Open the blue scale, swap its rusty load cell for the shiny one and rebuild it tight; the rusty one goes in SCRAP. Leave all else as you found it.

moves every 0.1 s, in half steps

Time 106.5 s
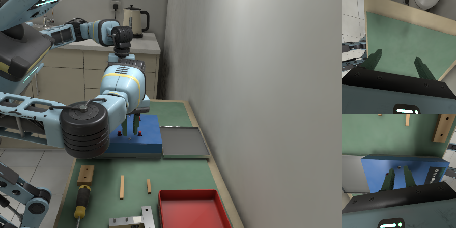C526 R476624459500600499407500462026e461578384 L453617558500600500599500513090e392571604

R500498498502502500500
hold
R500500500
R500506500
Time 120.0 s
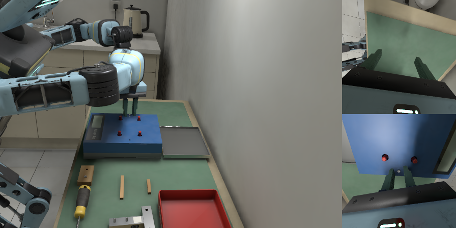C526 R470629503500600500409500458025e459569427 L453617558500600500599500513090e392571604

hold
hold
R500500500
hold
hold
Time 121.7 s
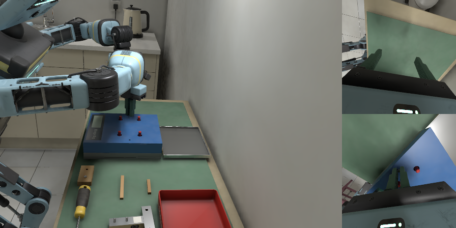C526 R470629503500600500594500466008e459572426 L453617558500600500599500513090e392570604

R500502500500380500500
R500500500500380500500
R500500500500380500500
R500500500500380498500
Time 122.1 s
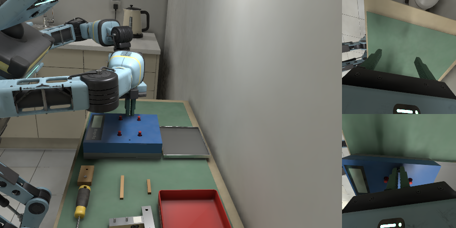C526 R470629503500600500586500551008e459573427 L453617558500600500599500513090e392570604

R500500500500380498500
R500500500500380500500
R500500500500382500500
R500500500500380500500
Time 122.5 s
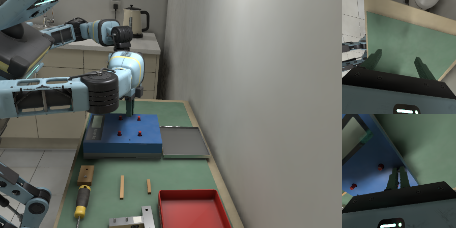C526 R470629503500600500514500599008e459574427 L453617558500600500599500513090e392570604

R500500500500380500500
R500500500500380500500
R500500500500380498500
R500500500500388498500
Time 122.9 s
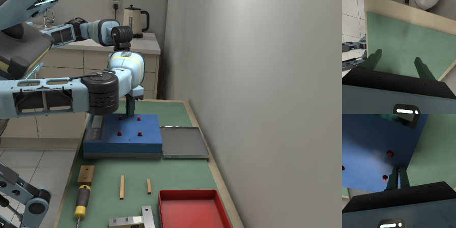C526 R470629503500600500441500581008e459574426 L453617558500600500599500513090e392570604

R500498500500430500500
R500496500500474500500
R500496500
hold
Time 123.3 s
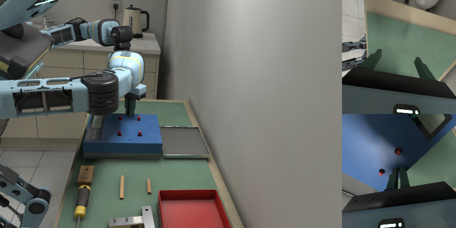C526 R470628503501600500412500548008e459574426 L453617558500600500599500513090e392570604

hold
hold
R500488500
R498478496500502500500
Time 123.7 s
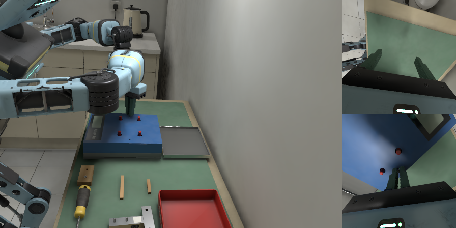C526 R470627503501600500413500549008e459574426 L453617558500600500599500513090e392570604

R493468480500508500500
R484466457500516502500
R475474429500526502500e515482429
R468492406500534500500e515486405
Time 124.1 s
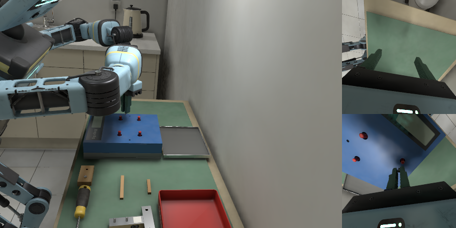C526 R466621492500600500421500561008e461570417 L453617558500600500599500513090e392571604

R467500396500538500500
R465498398500540502500
R465504396498540502500
R465502398498538502500
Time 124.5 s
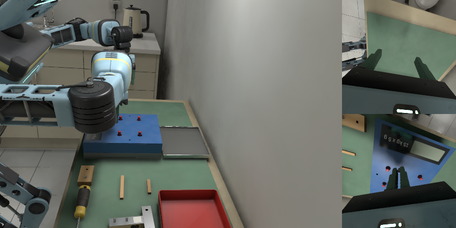C526 R459621470501600501442500581008e462569395 L453617558500600500599500513090e392571604

R465500398500538502500
R465500396500540502500
R465502396498540502500e469496400
R467504398498538502500
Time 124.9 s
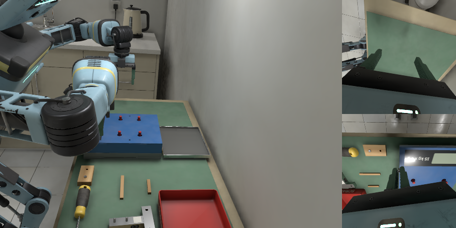C526 R452621448500600500468500595008e457570373 L453617558500600500599500513090e392571604

R468510408500538500500
R474520421500534500500
R482532447498522502500
R491544472
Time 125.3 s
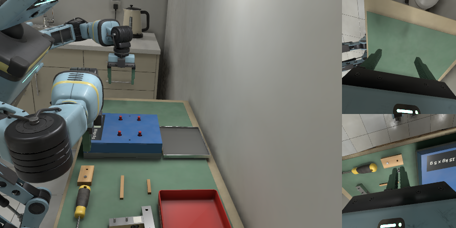C526 R447626433500600500487500599008e449572356 L453617558500600500599500513090e392571604

R496554490
R500556498e498524494
R500536500
hold
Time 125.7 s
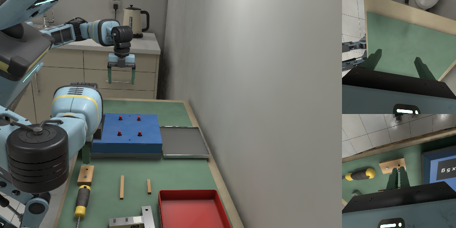C526 R447635432500600500487500599008e448577355 L453617558500600500599500513090e392570604

hold
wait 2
R502502500
R502506500
R500510500
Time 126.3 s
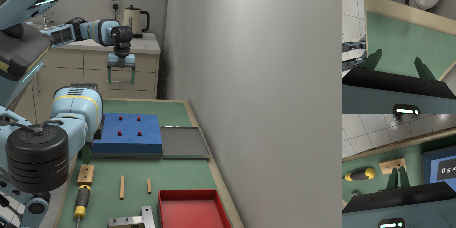C526 R447636432500600500487500599008e448578355 L453617558500600500599500513090e392570604

R500512500
R500512500
R500510500
R500510500
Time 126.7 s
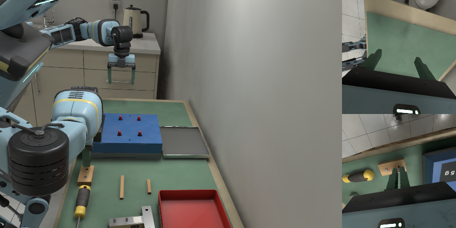C526 R447638432500600500487500599008e448579355 L453617558500600500599500513090e392570604

R500512500
R500512500
R500512500
R500512500
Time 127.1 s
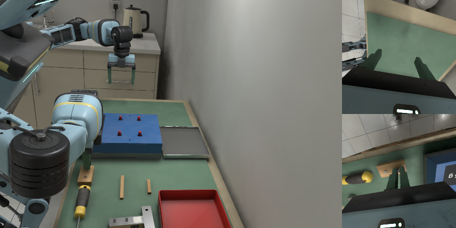C526 R447641432500600500487500599008e448580355 L453617558500600500599500513090e392570604

R500512500
R500510502
R500510502
R500506500
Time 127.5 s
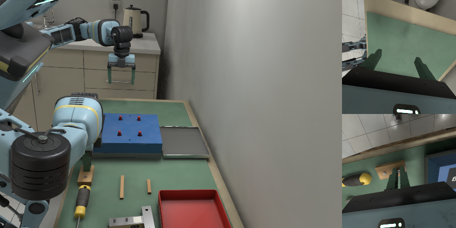C526 R447643433500600500487500599008e448582355 L453617558500600500599500513090e392570604

R500500500
hold
hold
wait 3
R500500500500500500514
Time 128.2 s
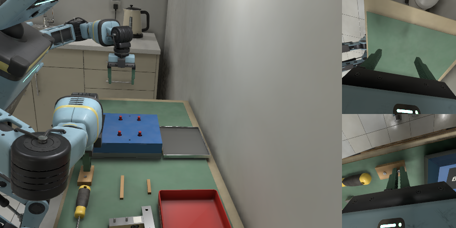C526 R447643433500600500487500599008e448582355 L453617558500600500599500513090e392570604

hold
hold
hold
R500492500 L502500492
R500472500 L508500464
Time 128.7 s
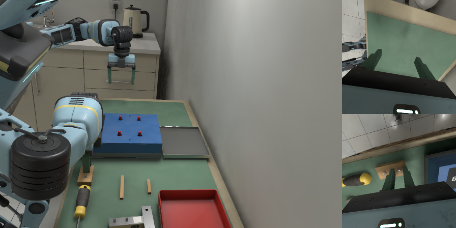C526 R447642433500600500487500599022e448581355 L453617557500600500599500513090e393570604

R500448500 L513502439
R502428498 L515502429
R506420502500506500507 L517502429
R516432509500522500500 L517502431
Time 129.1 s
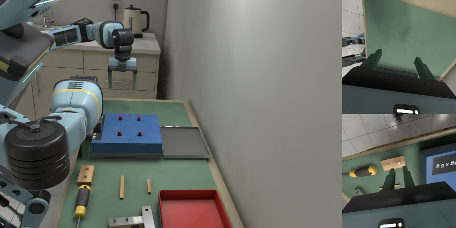C526 R447628433500600500489500599024e448574355 L457617543500600500599500513090e404570599

R525450517500542500520e509468516 L515504431e554488466
R537470524500566500500e513474521 L515504429
R545484528500586500517e517484529 L517502429
R551492532502594500500e518492535 L517502429
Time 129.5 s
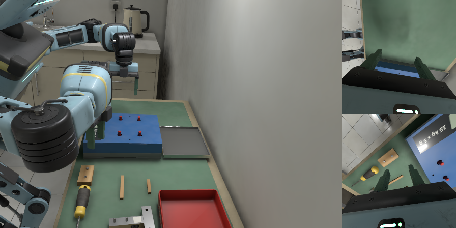C526 R455620437500600500534500594058e451569360 L460618528500600500599500513090e415568590

R552492535502594500517e517490531 L517502429
R554492535502594500500e516486535 L515500429
R553494533500594500516 L513502439
R553496533500594500500 L508504464
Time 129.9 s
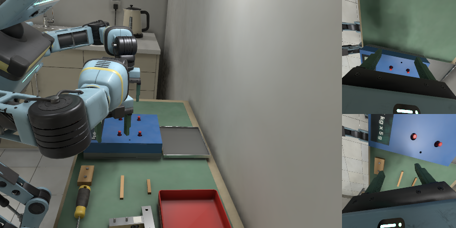C526 R466619445500600500587500549089e455567368 L464619513500600500599500513090e426567580

R547492530500582500500
R527496519500548500500
hold
hold
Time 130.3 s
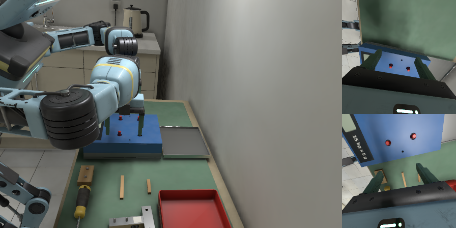C526 R472618449500600500599500513090e457566373 L464619512500600500599500513090e426567579

hold
hold
hold
L498500502
hold
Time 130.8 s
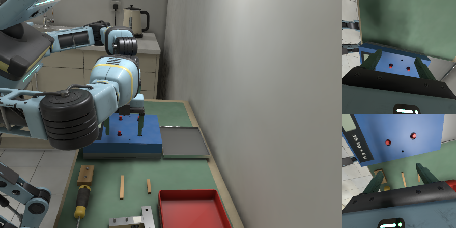C526 R472618449500600500599500513090e457566373 L464619512500600500599500513090e426567579

hold
R500528500 L502526500
R500554502500502500500 L502552498
R500564502 L500562498
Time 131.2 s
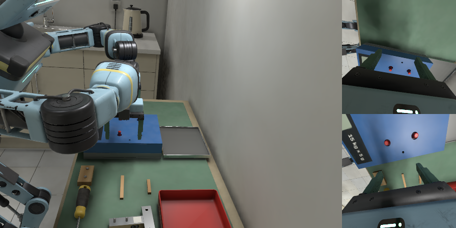C526 R472624449500600500599500513090e457569373 L464624512500600500599500513090e427570579

R500556502 L500556496
R500548502 L500548498
R500542502e502514504 L500542498
R500528506 L502526496
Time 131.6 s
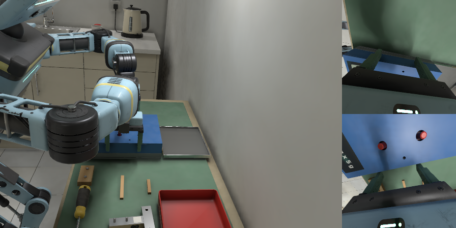C526 R472635449500600500599500512090e458574373 L464635512500600500599500513090e427575579

R500512508 L502512492
hold
R500500502
L500500500
hold
